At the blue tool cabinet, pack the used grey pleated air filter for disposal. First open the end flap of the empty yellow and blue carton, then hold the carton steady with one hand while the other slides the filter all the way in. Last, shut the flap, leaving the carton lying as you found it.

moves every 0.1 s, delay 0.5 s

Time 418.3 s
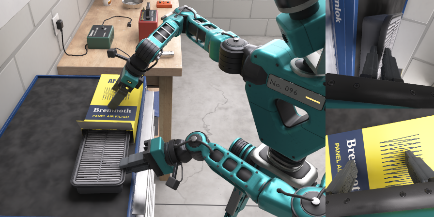C537 R459659471444583501502500600094e521615537 L473665402408539504461408499014e573640347

L500501525
L500501520
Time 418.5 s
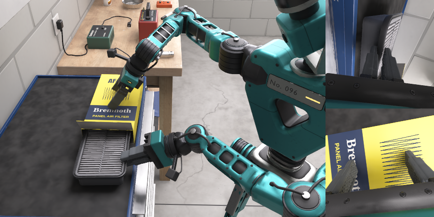C537 R459659471444583501502500600094e521615537 L473664409408539504461408500014e571641352

L499501511
L499501504
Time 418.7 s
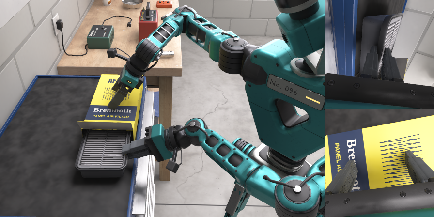C537 R459659471444583501502500600094e521615537 L473664415408539503461408500014e569641356

hold
hold
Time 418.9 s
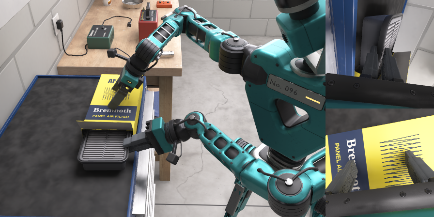C537 R459659471444583501502500600094e521615537 L474664421408539503461408500014e567642361

L500501500501500499510
L500501500501500499505
